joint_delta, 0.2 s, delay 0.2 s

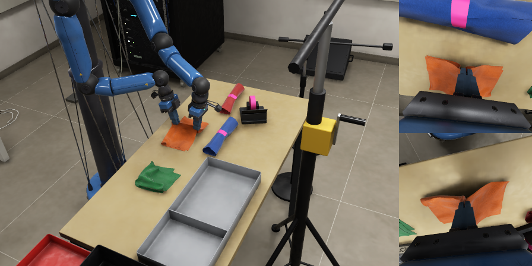R joints -31 -5 101 -7 -84 32, 414 -44 59, 24 1 -97, 0 100 1, 2. L joints -28 34 47 5 -89 -153, 525 -43 59, -15 -1 -99, -1 -100 1, 2. Torso joints 840. Base. Camera 1289 -1346 1165, -40 69 -60, 89 46 -6

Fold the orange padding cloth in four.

R508499560513448488498 L504476602509432501498 B500500500
